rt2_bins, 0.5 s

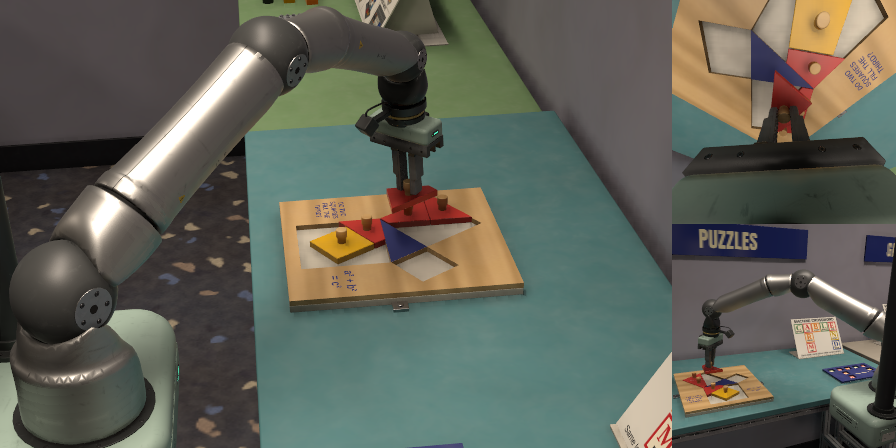R 505 523 92, 6 6 -100, -72 70 0, 16. Base. Camera 264 -1077 913, 7 87 -48, 99 -9 -3

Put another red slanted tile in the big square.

0 42 135 127 128 128 128 254 128 128 128
